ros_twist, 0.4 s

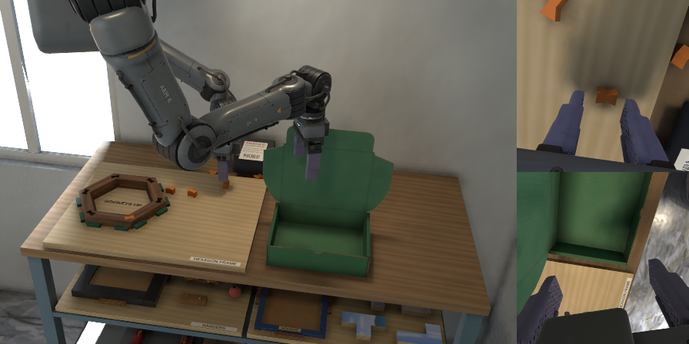R 463 13 271, 0 0 -100, 0 -100 0, 94. L 317 316 70, 0 -1 -100, 38 92 -1, 40. Base. Camera 64 -1164 1007, 20 83 -53, 98 -21 3

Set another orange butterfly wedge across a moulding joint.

right_twist: {linear: {x: 0.000, y: 0.000, z: 0.000}, angular: {x: 0.00, y: 0.00, z: 0.00}}
right_gripper: {position: 0.094}
left_twist: {linear: {x: 0.010, y: 0.005, z: 0.000}, angular: {x: 0.00, y: 0.00, z: 0.05}}
left_gripper: {position: 0.040}
cmd_vel: {linear: {x: 0.000, y: 0.000}, angular: {z: 0.000}}
